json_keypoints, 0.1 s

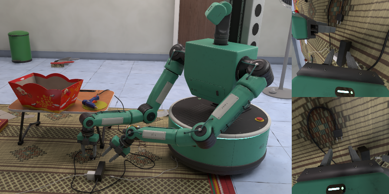R 636 -391 67, -1 -1 -100, -61 80 0, 53. L 601 -261 92, 50 -49 -71, -51 50 -70, 41. Camera 1391 915 968, -63 -70 -35, -75 67 1
{"right": {"points": [637.5, -389.4, 186.7, 658.5, -420.0, 66.9, 614.3, -361.9, 66.5]}, "left": {"points": [541.2, -202.2, 177.2, 585.4, -246.0, 70.3, 616.3, -276.5, 112.7]}}

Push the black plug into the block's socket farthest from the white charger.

{"right": {"points": [617.3, -404.2, 170.6, 635.9, -436.4, 50.8, 591.1, -378.7, 50.6]}, "left": {"points": [546.4, -210.6, 150.0, 590.4, -254.9, 43.1, 621.0, -285.6, 85.7]}}
